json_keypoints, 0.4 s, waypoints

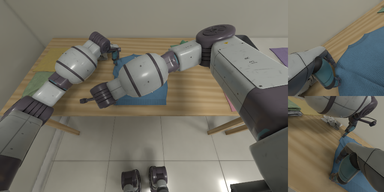R 543 138 801, 0 0 -100, 100 -4 0, 25, tips 21 27 153, 22 90 155, 9 54 93. L 871 130 802, 0 0 -100, -99 17 0, 26, tips 21 -26 153, 22 -90 155, 9 -55 93. Base. Head -6 60. Camera 199 -7 1382, 50 -5 -86, -11 -99 0
{"right": {"points": [543.2, 137.6, 921.2, 520.5, 139.1, 801.2, 565.6, 137.2, 801.1], "thumb": [21.2, 26.5, 153.4], "index": [22.0, 90.2, 154.7], "middle": [9.0, 54.0, 93.3]}, "left": {"points": [871.2, 129.9, 922.0, 848.3, 133.7, 802.0, 893.8, 125.8, 802.0], "thumb": [21.3, -25.9, 152.6], "index": [22.3, -90.4, 154.7], "middle": [8.5, -54.5, 93.1]}, "base": [0.0, 0.0, 0.000], "head": [-0.106, 1.044]}

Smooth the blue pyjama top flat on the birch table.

{"right": {"points": [548.0, 136.5, 918.1, 529.9, 137.7, 798.1, 566.7, 136.1, 798.2], "thumb": [21.2, 31.5, 153.3], "index": [22.6, 82.9, 154.8], "middle": [9.0, 54.0, 93.4]}, "left": {"points": [866.9, 131.2, 918.0, 847.7, 134.4, 798.0, 886.4, 127.7, 798.0], "thumb": [21.0, -29.9, 153.6], "index": [22.4, -83.0, 154.8], "middle": [8.5, -54.1, 93.5]}}
